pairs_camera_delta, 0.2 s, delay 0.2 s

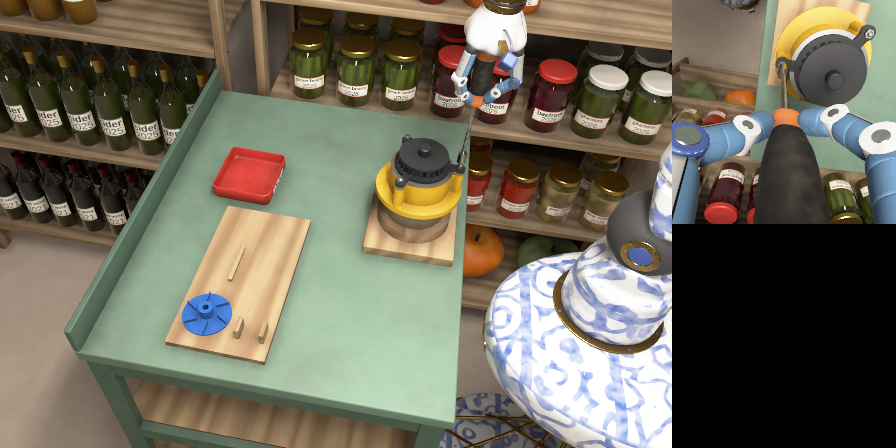R 226 -208 957, -5 66 75, -86 -41 31, 19, tips 0 -15 145, 16 10 146, -15 9 146. Base. Camera 879, 3 -68 -73

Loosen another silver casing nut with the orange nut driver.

position x=-2 y=+1 z=-1 rotation rx=-1.8 ry=+37.9 rz=+41.6 grip=-15 thumb thumb_x=+1 thumb_y=+11 thumb_z=-5 index index_x=-26 index_y=-10 index_z=-15 middle middle_x=+27 middle_y=-8 middle_z=-16 | base forward=+0 left=+0 turn_left=+0.0
